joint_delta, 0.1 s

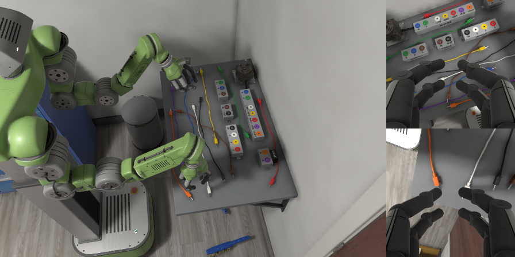R joints 1 -9 87 39 70 -160 48, 517 -206 116, 1 0 -100, 93 36 1, 24, tips 18 -20 147, 18 20 146, -18 20 146, -18 -20 146. L joints -1 -16 87 71 60 -141 128, 556 171 243, 53 -9 -84, -33 -94 -10, 18, tips 18 17 146, 18 -16 146, -18 -16 146, -18 17 146. Torso joints 686. Base. Camera 497 -738 1246, 3 56 -82, 99 -14 -6

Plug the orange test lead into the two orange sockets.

R486369541567459547393501t500500500i500500500m500500500r500500500 L517484510484560461442504t500502501i500497501m500497501r500503501 T498 B500500500
